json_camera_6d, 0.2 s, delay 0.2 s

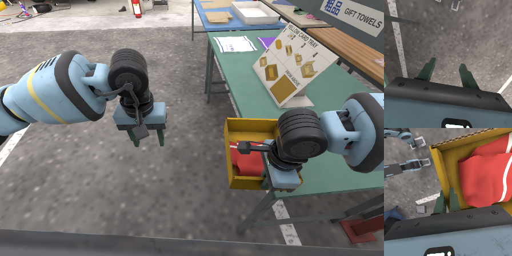R 197 148 470, 0 66 75, 5 -75 66, 9. L -118 37 479, 0 67 74, -100 3 -3, 58. Base. Camera 1396, 0 -67 -75
{"right": {"position": [0.197, 0.148, 0.470], "rotation": [-0.999, -0.034, 0.033, 0.047, -0.747, 0.663], "gripper": 0.009}, "left": {"position": [-0.118, 0.037, 0.479], "rotation": [0.039, 0.740, -0.671, -0.999, 0.027, -0.028], "gripper": 0.058}, "base": [0.000, 0.000, 0.000]}

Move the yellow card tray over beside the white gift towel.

{"right": {"position": [0.197, 0.147, 0.470], "rotation": [-0.999, -0.034, 0.033, 0.047, -0.749, 0.661], "gripper": 0.007}, "left": {"position": [-0.119, 0.037, 0.480], "rotation": [0.039, 0.740, -0.672, -0.999, 0.027, -0.028], "gripper": 0.058}, "base": [0.015, 0.012, -0.011]}
